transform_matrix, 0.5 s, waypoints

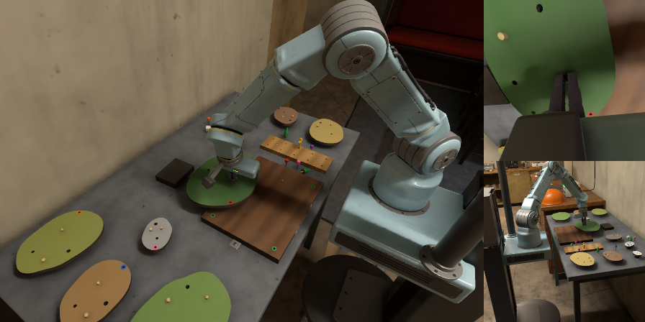R 487 222 871, 4 -26 -97, -99 -13 -1, 5. Base. Camera 165 751 1445, 37 -67 -64, -85 -52 5
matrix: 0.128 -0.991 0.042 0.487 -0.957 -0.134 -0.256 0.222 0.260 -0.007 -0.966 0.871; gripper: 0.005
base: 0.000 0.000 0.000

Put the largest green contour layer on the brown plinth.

matrix: 0.097 -0.995 0.037 0.376 -0.961 -0.103 -0.255 0.200 0.258 -0.011 -0.966 0.871; gripper: 0.000
